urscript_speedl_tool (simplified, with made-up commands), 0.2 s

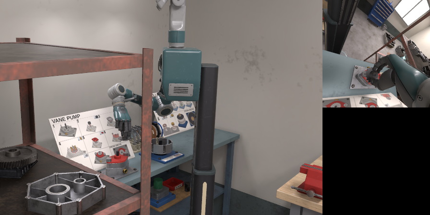R -168 529 1655, -7 100 -4, 44 -1 -90, 20, tips 15 30 124, 24 66 125, 6 65 125, -10 43 56, -22 42 51. Base. Camera 706, 1 23 97, 100 -3 0

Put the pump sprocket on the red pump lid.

speedl(in_tool([-0.110, 0.106, 0.081, 0.01, 0.01, -0.51]), a=5)
rq_move(240)
set_thumb([0.000, 0.000, 0.000])
set_index([0.000, 0.000, 0.000])
set_middle([0.000, 0.000, 0.000])
set_ring([0.000, 0.000, 0.000])
set_little([0.000, 0.000, 0.000])
set_base([0.000, 0.000, 0.00])
